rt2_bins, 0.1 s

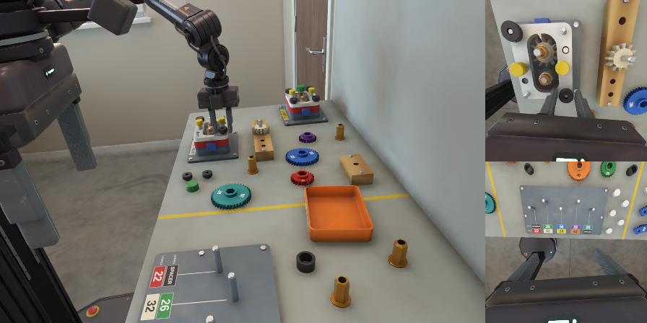R 340 -437 313, 0 0 -100, 0 -100 0, 110. L 512 181 87, 0 1 -100, 97 -23 0, 34. Base. Camera 483 -712 470, 8 87 -49, 99 -14 -9

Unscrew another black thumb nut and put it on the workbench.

0 128 128 128 128 128 128 0 128 127 128 128 128 118 214 128 128 128
